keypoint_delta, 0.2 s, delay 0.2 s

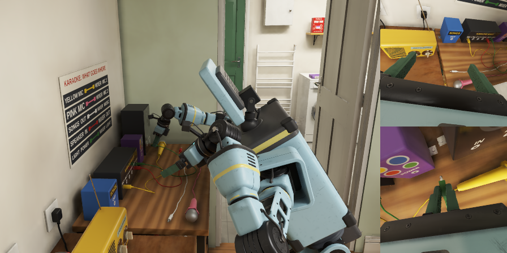R -204 636 1741, -38 92 7, 21 1 98, 12. L -54 415 952, -71 59 39, 42 -9 90, 110. Base. Camera 725, 0 29 96, 100 1 0

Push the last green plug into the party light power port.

R488504489501500497490500475 L500500500 B500500500
